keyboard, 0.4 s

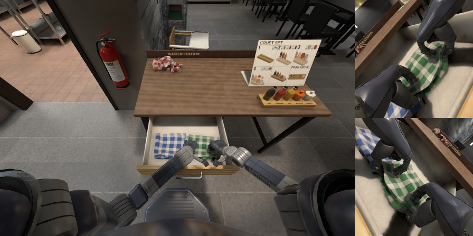R 221 767 286, 0 100 1, -40 0 92, 32, tips 15 23 124, 24 70 125, 6 71 125, -10 40 66, -22 39 59. L 86 766 286, 0 100 1, -41 0 -91, 32, tips 15 -23 124, 24 -71 125, 6 -71 125, -10 -40 66, -22 -39 60. Base. Head 0 54. Camera 1452, 0 81 58, 100 0 0

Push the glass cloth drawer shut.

R> a2 r46 w1 j1 x1 L> a3 r43 x1
